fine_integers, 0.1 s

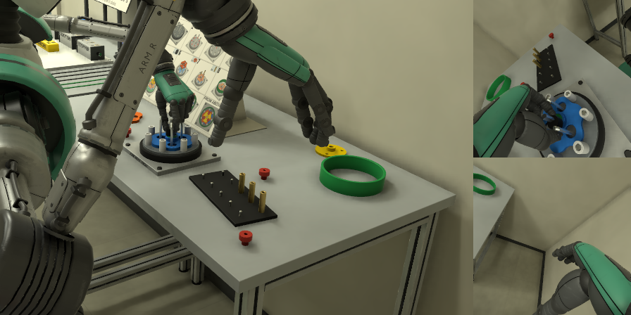R 342 -415 1213, 0 0 -100, 100 0 0, 96, tips 15 -12 123, 21 106 124, 4 106 125, -13 107 122, -28 104 102. L 408 326 920, 0 -1 -100, -36 93 -1, 9, tips 15 -30 124, 15 -64 125, 6 -44 65, -10 -42 58, -21 -41 53. Base. Camera 88 -1000 1469, 32 85 -41, 94 -32 7
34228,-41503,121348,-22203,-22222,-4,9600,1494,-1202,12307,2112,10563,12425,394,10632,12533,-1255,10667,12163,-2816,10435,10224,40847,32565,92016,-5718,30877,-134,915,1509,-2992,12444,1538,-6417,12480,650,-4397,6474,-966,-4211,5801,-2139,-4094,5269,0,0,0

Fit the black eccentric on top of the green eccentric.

34248,-41514,121337,-22202,-22221,-4,9600,1492,-1200,12307,2113,10562,12425,393,10631,12533,-1256,10666,12164,-2816,10434,10224,40864,32541,91959,-5719,30880,-142,1209,1393,-2733,12431,1539,-6517,12480,647,-4399,6490,-975,-4210,5798,-2106,-4096,5280,4,-19,0
